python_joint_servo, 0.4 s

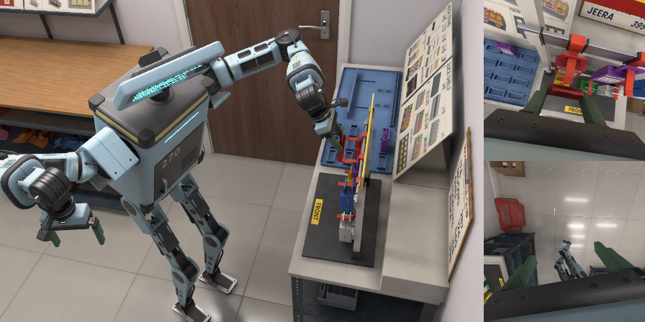R joints 60 128 -20 114 127 -103 62, 220 -508 434, 0 -1 -100, -82 -57 1, 110. L joints 127 54 -105 108 72 -79 76, 557 314 275, 48 18 -86, 35 -94 -1, 58. Torso joints 473. Base. Camera 1097 -832 1448, -47 54 -70, 81 58 -10
right.servo_j([1.053, 2.237, -0.351, 1.987, 2.216, -1.796, 1.086])
right.gripper.move(0.110)
left.servo_j([2.221, 0.935, -1.831, 1.886, 1.249, -1.387, 1.331])
left.gripper.move(0.058)
torso.move(0.473)
base.move(0.000, 0.000, 0.000)

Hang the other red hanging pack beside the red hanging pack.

right.servo_j([1.054, 2.238, -0.352, 1.987, 2.216, -1.796, 1.086])
left.servo_j([2.193, 0.910, -1.820, 1.778, 1.255, -1.348, 1.260])
left.gripper.move(0.055)
